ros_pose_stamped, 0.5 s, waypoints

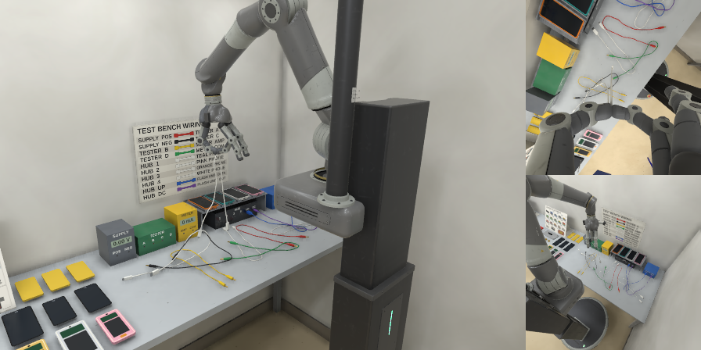R 502 102 402, -7 -4 -100, -87 -49 8, 0, tips 0 -13 159, 30 94 176, 0 5 159, -30 95 176. Base. Camera -559 854 721, 71 -64 -30, -67 -74 1
pose: {position: {x: 0.5023, y: 0.1017, z: 0.4020}, orientation: {x: 0.862, y: -0.506, z: -0.021, w: 0.034}}
gripper: {position: 0.0000}
thumb: {thumb_x: 0.0000, thumb_y: -0.0128, thumb_z: 0.1590}
index: {index_x: 0.0303, index_y: 0.0944, index_z: 0.1762}
middle: {middle_x: 0.0000, middle_y: 0.0055, middle_z: 0.1593}
ring: {ring_x: -0.0303, ring_y: 0.0946, ring_z: 0.1763}
base: {forward: 0.0000, left: 0.0000, turn_left: 0.000}

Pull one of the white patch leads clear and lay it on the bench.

pose: {position: {x: 0.5063, y: 0.1271, z: 0.3956}, orientation: {x: 0.968, y: -0.247, z: -0.008, w: 0.036}}
thumb: {thumb_x: 0.0000, thumb_y: 0.0018, thumb_z: 0.1492}
index: {index_x: 0.0303, index_y: 0.0949, index_z: 0.1766}
middle: {middle_x: 0.0000, middle_y: -0.0146, middle_z: 0.1455}
ring: {ring_x: -0.0303, ring_y: 0.0942, ring_z: 0.1764}
